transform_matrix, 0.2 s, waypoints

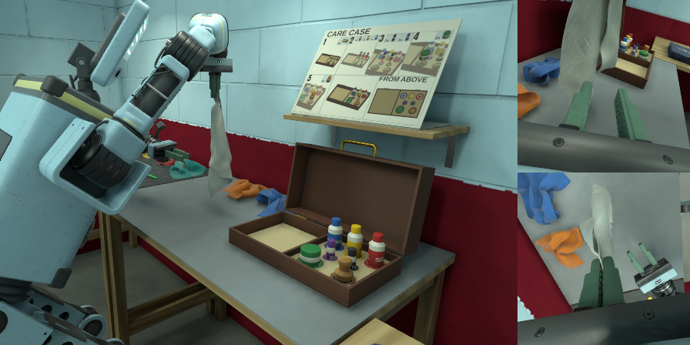R 534 -48 412, 0 1 -100, -100 9 0, 2. L 468 54 187, 34 -93 -16, -94 -34 -2, 29. Base. Camera -225 -1090 477, 66 71 -25, 74 -68 3
right matrix: -0.091 -0.996 0.000 0.534 -0.996 0.091 0.007 -0.048 -0.007 0.001 -1.000 0.412; gripper: 0.002
left matrix: 0.041 -0.940 0.339 0.468 -0.159 -0.341 -0.926 0.054 0.986 -0.016 -0.164 0.187; gripper: 0.029
base: 0.000 0.000 0.000

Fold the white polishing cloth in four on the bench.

right matrix: -0.093 -0.996 0.000 0.534 -0.996 0.093 0.008 -0.048 -0.008 0.001 -1.000 0.412; gripper: 0.000
left matrix: 0.035 -0.926 0.375 0.473 -0.130 -0.376 -0.917 0.021 0.991 -0.016 -0.134 0.183
